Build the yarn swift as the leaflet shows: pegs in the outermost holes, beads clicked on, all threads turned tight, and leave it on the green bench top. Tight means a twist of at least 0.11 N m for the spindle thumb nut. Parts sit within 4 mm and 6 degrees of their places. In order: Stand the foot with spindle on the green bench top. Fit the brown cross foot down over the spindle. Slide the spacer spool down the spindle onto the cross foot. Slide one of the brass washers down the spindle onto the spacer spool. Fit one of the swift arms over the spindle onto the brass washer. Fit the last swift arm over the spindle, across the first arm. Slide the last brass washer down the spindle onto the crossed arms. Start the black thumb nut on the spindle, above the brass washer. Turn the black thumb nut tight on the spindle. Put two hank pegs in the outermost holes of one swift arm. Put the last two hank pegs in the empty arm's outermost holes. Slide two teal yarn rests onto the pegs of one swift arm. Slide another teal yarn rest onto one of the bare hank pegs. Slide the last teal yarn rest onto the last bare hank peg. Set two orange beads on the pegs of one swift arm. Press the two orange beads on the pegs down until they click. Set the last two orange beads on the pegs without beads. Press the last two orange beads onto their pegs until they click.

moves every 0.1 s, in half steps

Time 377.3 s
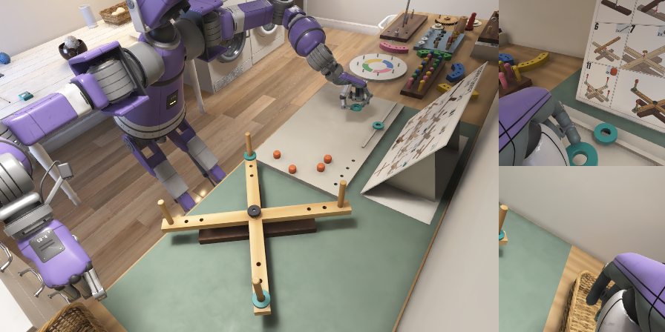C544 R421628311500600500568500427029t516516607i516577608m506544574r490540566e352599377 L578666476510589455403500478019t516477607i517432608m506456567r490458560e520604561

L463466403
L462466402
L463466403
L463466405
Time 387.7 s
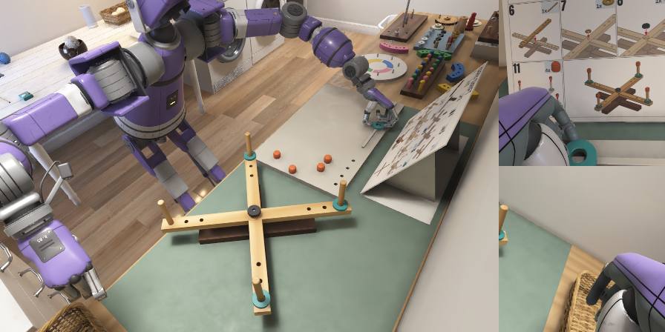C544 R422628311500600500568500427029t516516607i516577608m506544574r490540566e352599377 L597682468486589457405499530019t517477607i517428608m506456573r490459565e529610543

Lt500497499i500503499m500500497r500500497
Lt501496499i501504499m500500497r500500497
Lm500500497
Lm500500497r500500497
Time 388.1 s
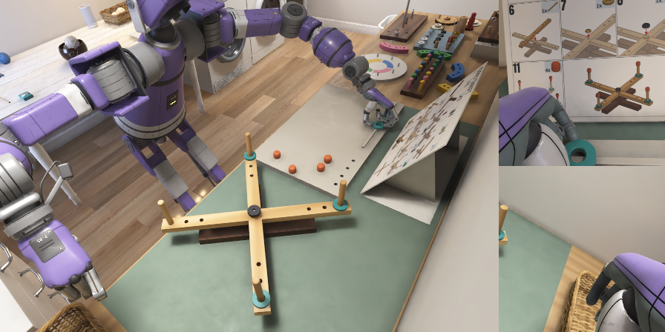C544 R422628311500600500568500427029t516516607i516577608m506544574r490540566e352599377 L597682468486589457405499530018t517476606i517429607m506456569r490459561e529610543

Lm500500497r500499497
L496492501m500500497e501490502
L490478500500502500500e500480508
L470468487500508500500
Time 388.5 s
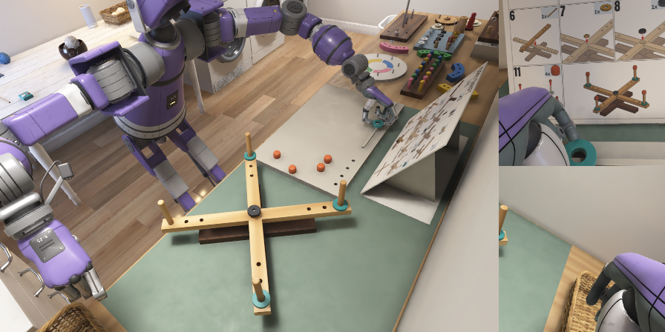C544 R422627311500600500568500427029t516516607i516577608m506544574r490540566e352599377 L595679468485589457405499531018t517476606i517429607m506456565r490458558e529608544

L440470465500514500500
L419474450500518500500
L411474442500520500500
L411474442500522500500
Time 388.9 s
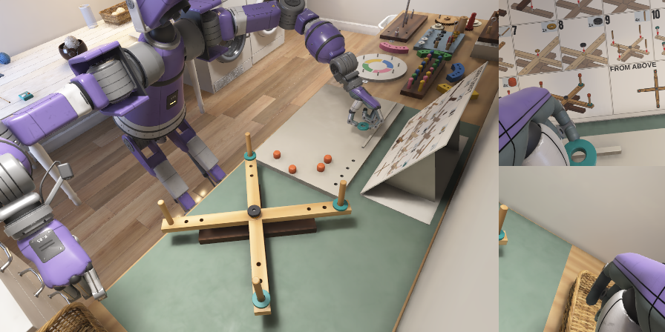C544 R422628311500600500568500427029t516516607i516577608m506544574r490540566e352599377 L578673457480589460410500544018t517476606i517429607m506456565r490458558e528604547

L410474439500522502500e500486498
L410474439500522502500e505484489
L410472439500522500500e505488487
L409474441500520502500e506494483
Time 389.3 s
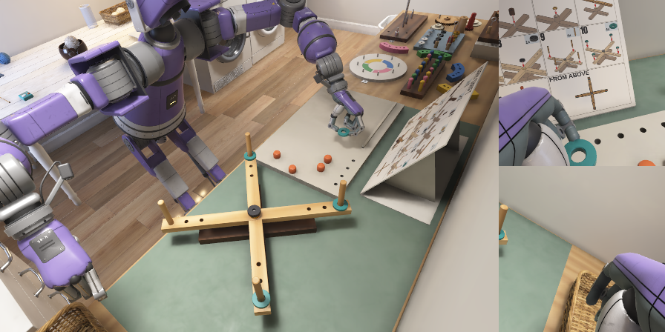C544 R422627311500600500568500427029t516516607i516577608m506544574r490540566e352599377 L558667445474589463418500557018t517476606i517429607m506456565r490458558e529601545

L408472439500520502500e510490474
Re500504500 L409476441500522500500e512490468
L409474441500522500500e511492463
L412470440498520501500e511486453
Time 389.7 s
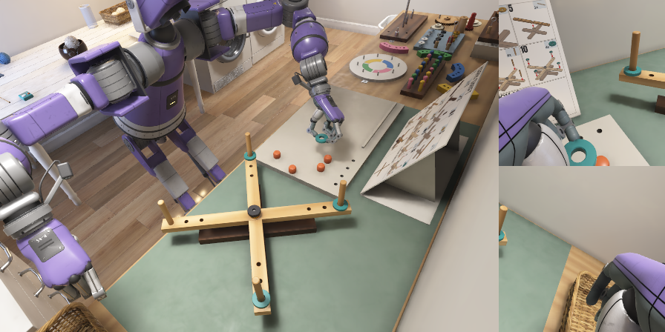C544 R422627311500600500568500427029t516516607i516577608m506544574r490540566e352599377 L538661432468589468428500569018t517476606i517429607m506456565r490458558e531599539

L407476441500520502500e512490451
L408472439500522502500e510490441
L412474440500522500500e509492438
L411474442500520500500e506488432
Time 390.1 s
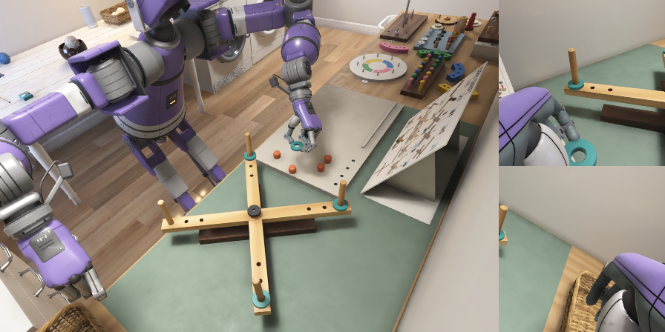C544 R422628311500600500568500427029t516516607i516577608m506544574r490540566e352599377 L518655419463589473440499580018t517476606i517429607m506456565r490458558e533597526

L411476442500520500500e503490427
L410472439500520502500e500486424
L409472441500520502500e494486421
L407472441500522500500e489480417
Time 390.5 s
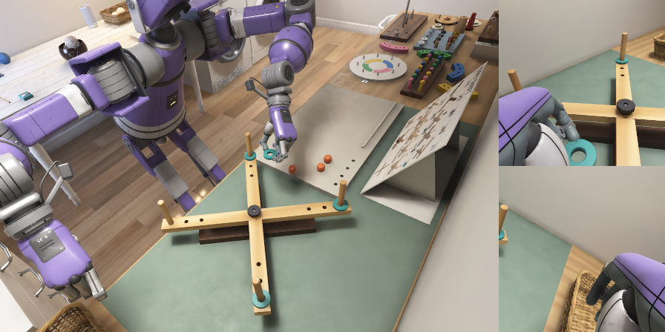C544 R422628311500600500568500427029t516516607i516577608m506544574r490540566e352600377 L500650408459589478451499587018t517476606i517429607m506456565r490458558e533594510

L410472439498522500500e485482418
L410474439498520501500e479482417
L408474439500520502500e473484415
L408472439500520500500
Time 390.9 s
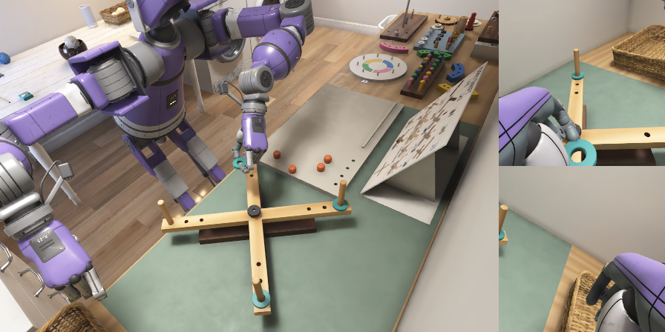C544 R422627311500600500568500427029t516516607i516577608m506544574r490540566e352599377 L478644394456589486467499594018t517476606i517429607m506456565r490458558e528590492

L410472439500520500500
L409474441498520500500
L409472441498520500500e451488421
L411474442500520500500e444490423
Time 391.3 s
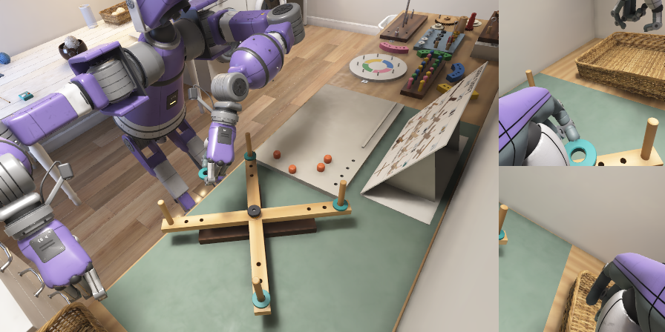C544 R422628311500600500568500427029t516516607i516577608m506544574r490540566e352599377 L458638381455589492482499598018t517476606i517429607m506456565r490458558e519588474

L410472439500520502500
L420476446498518501500e445524436
L434482458498514500500e452524450
L459488474500510500500
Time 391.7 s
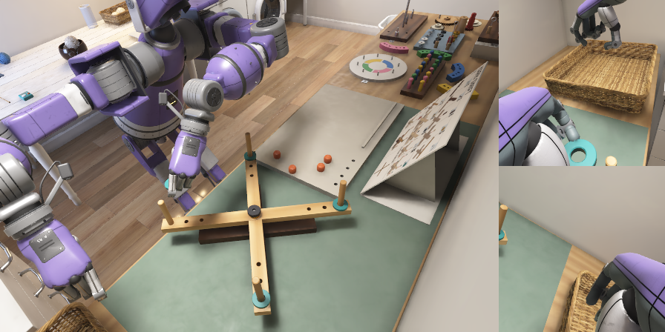C544 R421628311500600500568500427029t516516607i516577608m506544574r490540566e352599377 L443634371454589498494499600018t517476606i517429607m506456565r490458558e507591459

L480494487
hold
hold
hold
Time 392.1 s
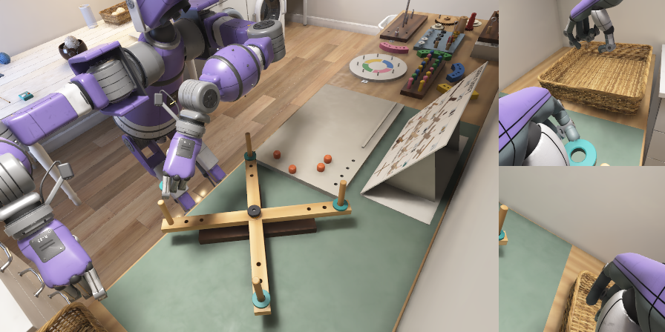C544 R422628311500600500568500427029t516516607i516577608m506544574r490540566e352599377 L441633370454589499496499600018t517476606i517429607m506456565r490458558e505591457

hold
L484516496
L468532495502500499500
L461540493504500499500
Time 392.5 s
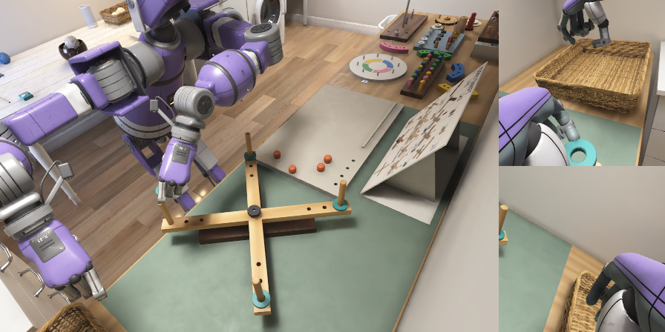C544 R422628311500600500568500427029t516516607i516577608m506544574r490540566e352599377 L438636369454589499496499600018t517476606i517429607m506456565r490458558e503592456

L463540491e476528480
L479534495e485530486
L494526501e494526492
L500520502e502520500
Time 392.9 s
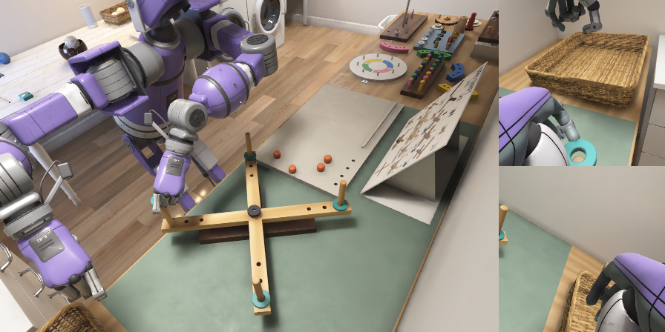C544 R422627311500600500568500427029t516516607i516577608m506544574r490540566e352599377 L433644368454589501496497600018t517476606i517429607m506456565r490458558e499598453

L502518500e502516500
L502518500500500498500e500516500
L500520500e498520500
hold
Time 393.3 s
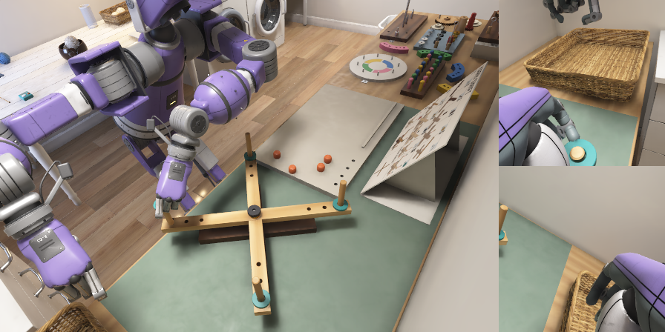C544 R422627311500600500568500427029t516516607i516577608m506544574r490540566e352599377 L433648368455589501496497600018t517476606i517429607m506456565r490458558e499602453

L500504500
hold
hold
L502514500t501497500m500499499r500499499
L502528500e498530500
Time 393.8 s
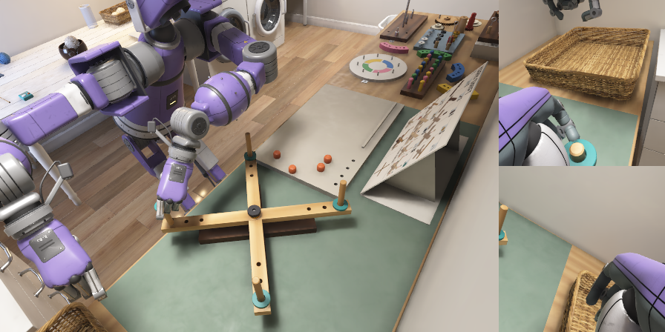C544 R422628311500600500568500427029t516516607i516577608m506544574r490540566e352599377 L433650368455589501496497600018t517476606i517429607m506456565r490458557e499603453

L500536500e499546504
L500538500
L500538502
L500538502e495536503
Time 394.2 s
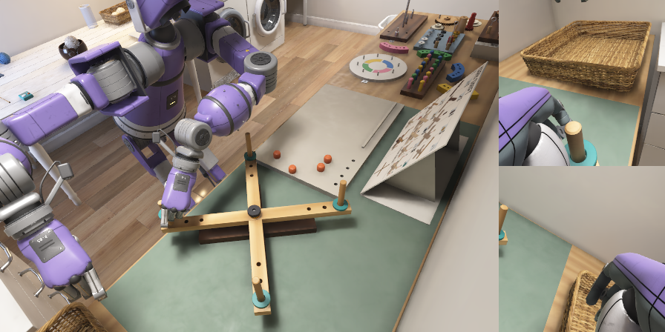C544 R422628311500600500568500427029t516516607i516577608m506544574r490540566e352599377 L433658369455589501496497600018t518476607i517429607m506455564r490457557e499611453

L500538500e493544504
L500538500
L500532502
L500526502
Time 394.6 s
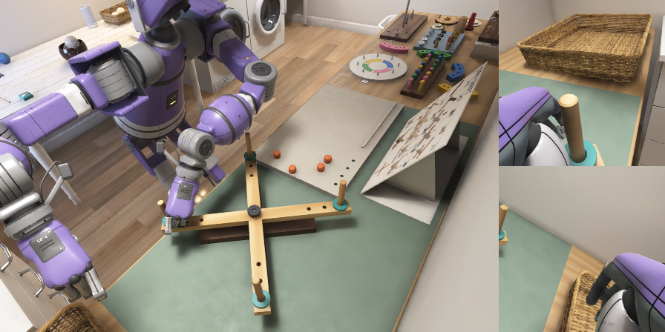C544 R422628311500600500568500427029t516516607i516577608m506544574r490540566e352599377 L433666369455589501496497600018t518476607i517429607m506455564r490457557e498619454

L500514500
hold
L500500500
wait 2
Rt501498503i500503505m500500504
Rt502491512i501512514m499505523
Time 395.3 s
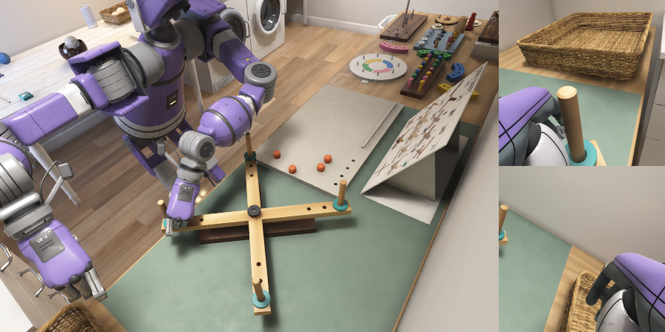C544 R422628311500600500568500427030t516516608i516578609m506544575r490540566e352599377 L433667369455589501496497600018t518476607i517429607m506455564r490457557e497620455

Rt501481516i502522516m499528544
Rt497476512i504523510m500552544
Rt499481505i505512503m501553527
Rt500489500i506503500m502538508
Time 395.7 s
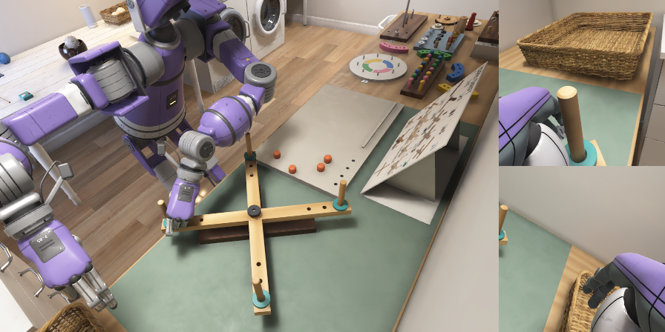C544 R422628311500600500568500427093t516491623i521603625m506594625r490540566e352599377 L433667369455589501496497600018t518476607i517429607m506455564r490457557e497620455

Rt500496500i504502500m501518501
Rt499498500
Rm500503500
hold
Li500503499
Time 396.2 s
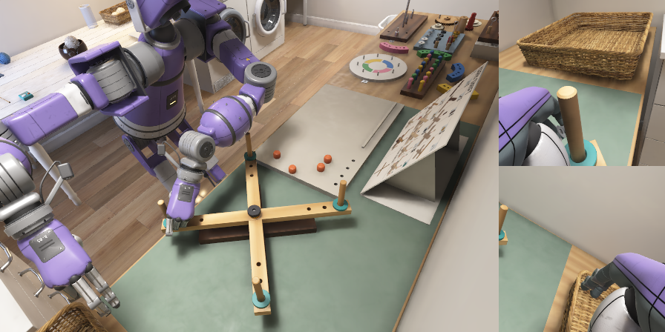C544 R422628311500600500568500427096t515488623i524606624m506606625r490540566e352599377 L433667369455589501496497600018t518476607i517429607m506455564r490457557e497620455

Lt500499500i500501500
Lt500501500i500499500
Lt500502500
Lt500502500i500498500
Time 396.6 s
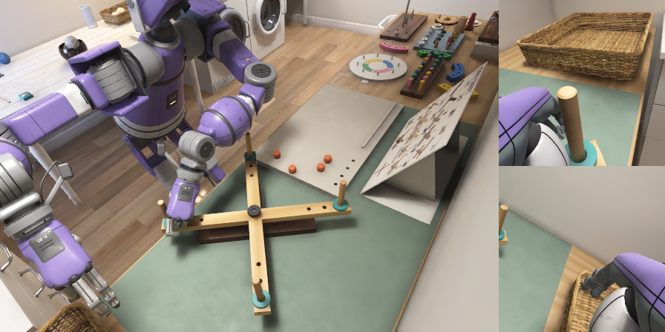C544 R422628311500600500568500427096t515488623i524606624m506606625r490540566e352599377 L433667369455589501496497600020t517477607i517428607m506455564r490457557e497620455

Lt500503500i500497500
Lt499506500i499494500m500500502r500501501
Li499496500m500501505r500501505
Lm500501507
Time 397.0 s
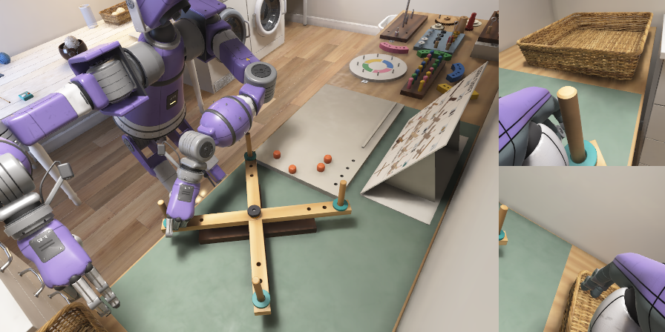C544 R422628311500600500568500427096t515488623i524606624m506606625r490540566e352599377 L433667369455589501496497600027t517481607i517424607m506455565r490458557e497620455

Lm500501507r500501506
L502498500r500501505
L508484500m500500503
L518468500
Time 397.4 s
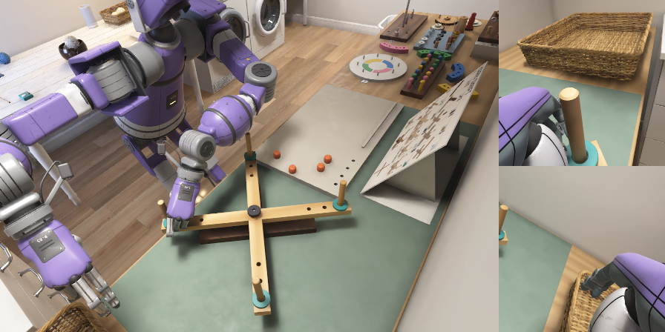C544 R422628311500600500568500427096t515488623i524606624m506606625r490540566e352599377 L434666369455589501496497600029t516483607i516423607m506457573r490460565e498619455

L529466507500498500500
L541470516501496496500
L557478530501496494500
L572484542500494492500e556478542
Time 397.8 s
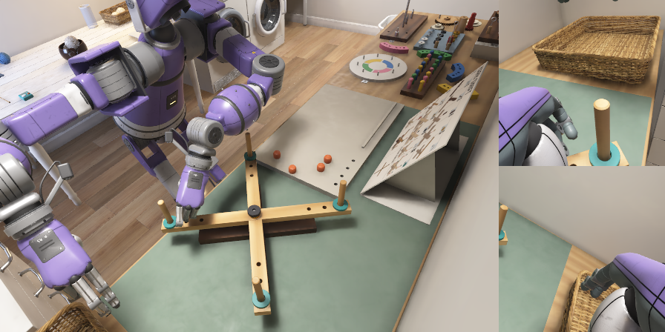C544 R421628311500600500568500427096t515488623i524606624m506606625r490540566e352599377 L442659372457590500493497600029t516483607i516423607m506457574r490460566e505615459

L581486548500492490500e560476551
L583486549502492490500e555478554
L581486548502494490500e552476558
L583484549500494490500
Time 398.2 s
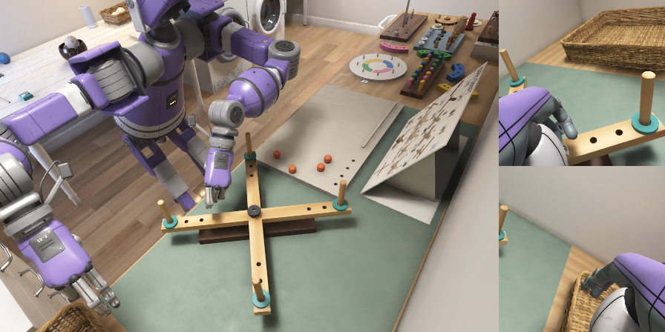C544 R422628311500600500568500427096t515488623i524606624m506606625r490540566e352599377 L460656382464593498487498599029t516483607i516423607m506457574r490460566e517610471

L583486550502494490500
L580486546502494490500
L565488538502494490500
L547492528501496494500
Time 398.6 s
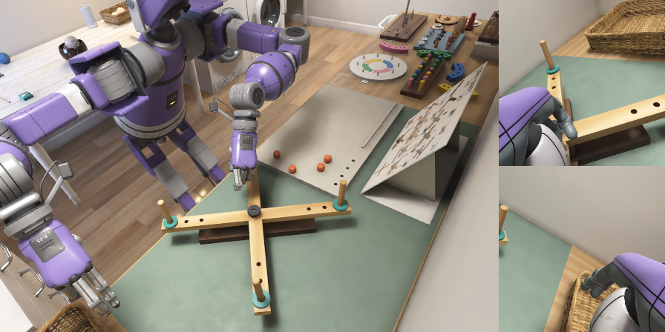C544 R422627311500600500568500427096t515488623i524606624m506606625r490540566e352599377 L477654392471596497482498598029t516483607i516423607m506457574r490460566e526607484

L525496514501498496500
hold
hold
hold
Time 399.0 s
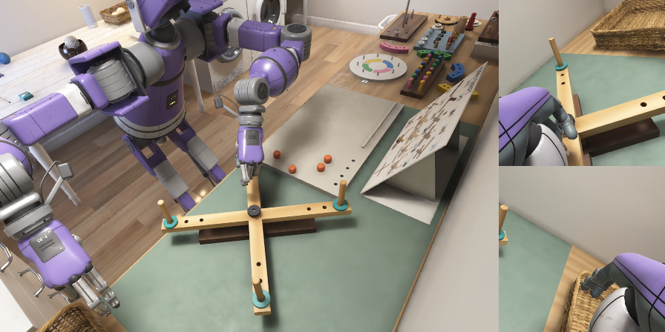C544 R421628311500600500568500427096t515488623i524606624m506606625r490540566e352599377 L480653394472596497481498598029t516483607i516423607m506457574r490460566e527606486

L500500500t500501501i500499502m500500501
Lt501504508i500493510m499499512
Lt502513515i502482517m499486535
Lt498522515i505476514m499463547
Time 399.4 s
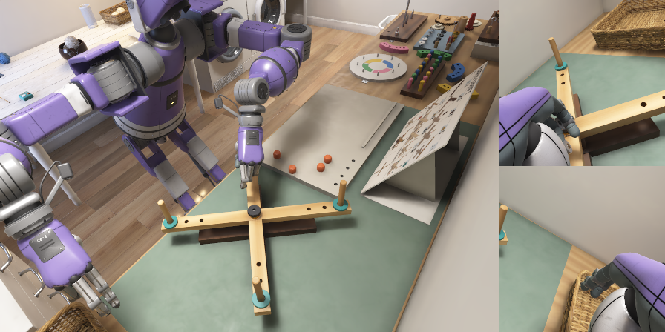C544 R422628311500600500568500427096t515488623i524606624m506606625r490540566e352599377 L480653394472596497481498598046t518491618i516409622m505452598r490460566e527606486

Lt498523509i507481507m501442538
Lt499515502i504493501m501456517
Lt500506499i503497499m501472502
Lt499503499m501488499
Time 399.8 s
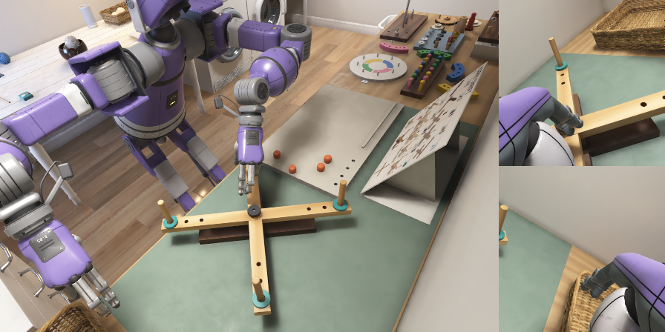C544 R422628311500600500568500427096t515488623i524606624m506606625r490540566e352599377 L480653394472596497481498598096t516510623i522399626m506399625r490460566e527606486

hold
Lm500496500
hold
hold
R516506518500498500500t500507502i500498501m500498500 L522504511500498498500t500492502i501499500m500503500
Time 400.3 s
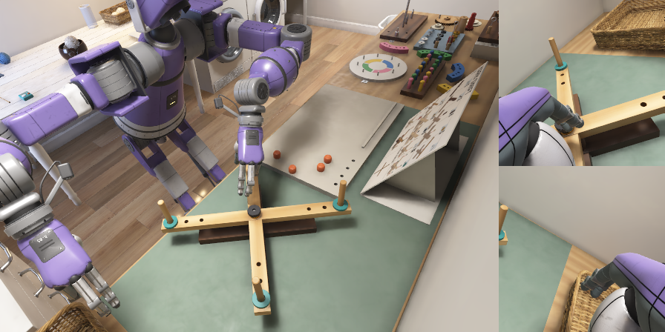C544 R422628311500600500568500427096t515488623i524606624m506606625r490540566e352599377 L480653394472596497481498598096t515512623i523399626m506394625r490460566e527606486

R535514541500496500500t500513501i500492501m500492500 L545508525501496496500t500487502i501505500m500508500e516494537
R551520562500496500500t500516501i500489501m500488500 L566514540502494492500t500484501i501509499m500513500e520492552
R561524572500494500500t500512500i500488500m500488500 L579516548502494490500t500488500i500509499m500513500e522496565
R564526575500492500500t500511500i500489500m500488500 L585516549502492490500t500490499i500509499m500512500e518496564
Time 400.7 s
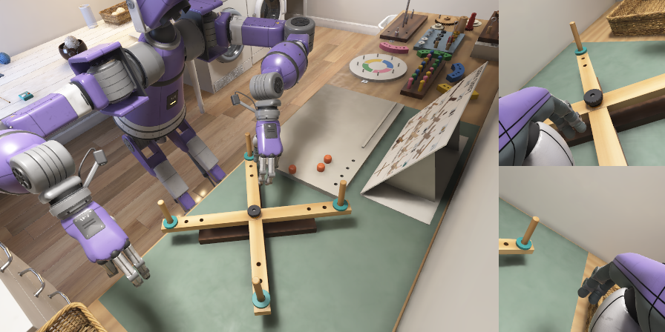C544 R433632325500600500571500430074t515504624i524592625m506594625r490540566e352600377 L496656403478598497477498597072t515495624i524408625m506407625r490460566e531605496

R568530578500492500500t499513500i500489500m500488500 L589518550502492490500t500489500i500511500m500512500
R568528578500494498500t500513500i500488500m500488500 L587518549503494488500t500486500i500513500m500512500
R568526578500494498500t500511500i500489500m500488500 L585518549503492488500t500493500i500513500m500512500
R566526577502492500500t500502500i500490500m500489500 L586518551502492490500t500497500i500505500m500510500
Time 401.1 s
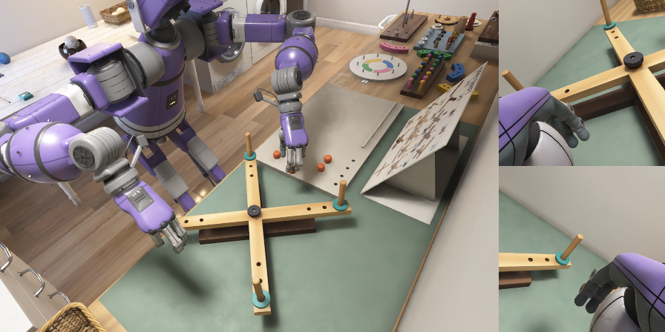C544 R448638342500600500574500433045t515518625i524578626m506579625r490540566e355599375 L515660414486599497471499596046t515483624i524423625m506422625r490460566e533606510

R566528577502492500500t500502500i500495500m500495500 L586518551502492490500t500498500i500505500m500505500e503496556
R566526577500492498500t500498500i500499500m500499500 L585518549503492488500i500503500m500503500e501494549
R568528578500492498500t500505499i500498499m500499499r500500499 L585518549503492488500t500497500e499498549
R568528578500492500500t500501500i500498500m500498500r500500501e566490473 L587518549502492490500i500501500m500502500e498500545
